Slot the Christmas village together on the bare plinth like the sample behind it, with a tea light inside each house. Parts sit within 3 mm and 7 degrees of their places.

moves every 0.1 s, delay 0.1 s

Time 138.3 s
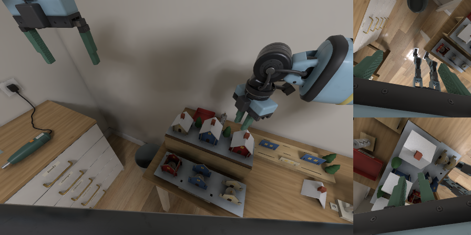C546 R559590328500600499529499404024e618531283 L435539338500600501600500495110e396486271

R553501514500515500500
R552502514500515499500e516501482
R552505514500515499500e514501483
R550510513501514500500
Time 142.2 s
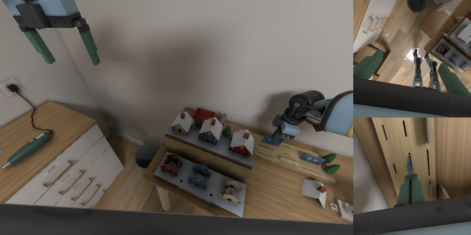C546 R611628341500600499465499406002e631549271 L435539338500600501600500495110e397486271

R489452487500484500500
R484455482499484500500
R479461475499484500500
R475468470500484500500
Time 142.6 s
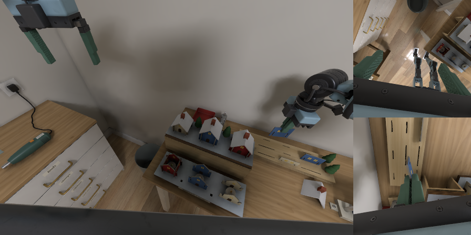C546 R606607335500600500489500401002e635540265 L435539338500600501600500495110e397486271

R471478466500485500500
R467486463499485500500
R464494462499484500500
R462499463499484501500e501497497
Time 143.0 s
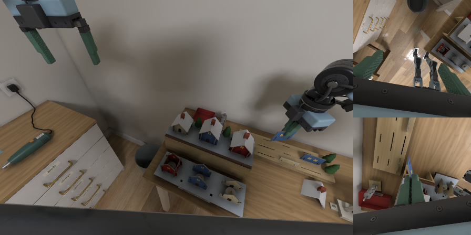C546 R594596321500600500512500401002e638538259 L435539338500600501600500495110e397486271

R459501467499484501500e497495505
R454500472500484501500
R451500479500484500500
R449500485499484500500
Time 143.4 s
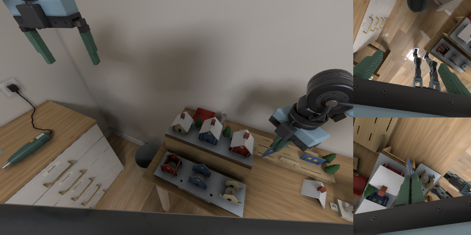C546 R576596306500600500536500407002e637536261 L435539338500600501600500495110e397486271

R448501491499484501500
R447501496500484501500e467493540
R447500501500484501500e462492540
R447501505500484501500e459495538
